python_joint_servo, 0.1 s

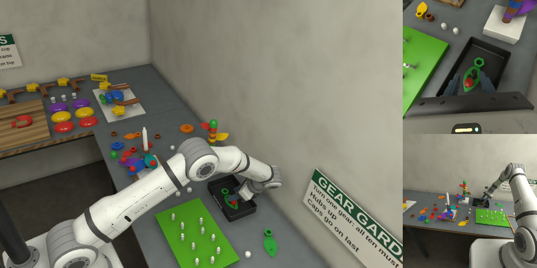R joints 6 60 71 33 72 43, 676 47 63, -23 54 -81, 92 40 1, 46. Torso joints 516. Base. Camera 65 -543 1037, 46 63 -62, 83 -56 4
arm.servo_j([0.109, 1.040, 1.238, 0.568, 1.254, 0.757])
arm.gripper.move(0.046)
torso.move(0.516)
base.move(0.000, 0.000, 0.000)

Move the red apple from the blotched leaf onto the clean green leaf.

arm.servo_j([0.124, 1.043, 1.235, 0.559, 1.263, 0.746])
